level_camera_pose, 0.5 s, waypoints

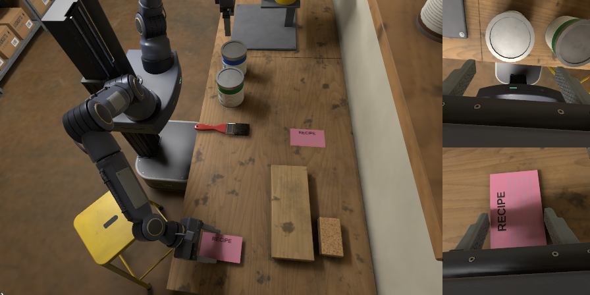R -89 824 122, 70 71 -10, -14 0 -99, 76. L -16 592 869, 0 100 0, -12 0 -99, 110. Camera 850, -7 87 49, 100 8 0
R478706280570571490486500401076 L496648467500600500488500401110

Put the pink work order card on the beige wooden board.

R488696285564571470457501410075
